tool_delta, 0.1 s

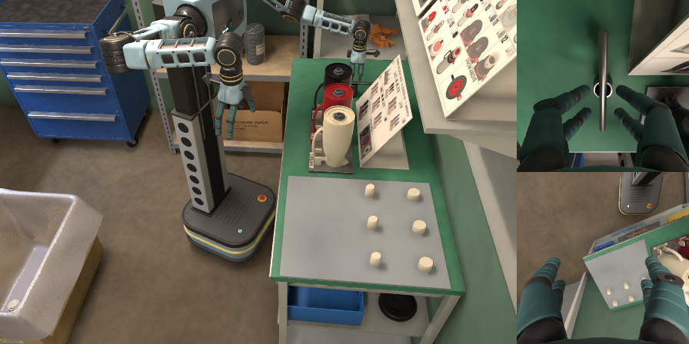R -96 792 965, 0 100 0, 47 0 88, 112, tips 19 -66 131, 19 66 131, -19 66 131, -19 -66 131. L 397 1168 1715, 0 100 0, -13 0 -99, 34, tips 19 25 131, 19 -25 131, -19 -25 131, -19 25 131. Base. Camera 1284, -3 72 69, 100 4 0

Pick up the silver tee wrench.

R500500500 L500499510500500499499i500500500m500500500 B500500500
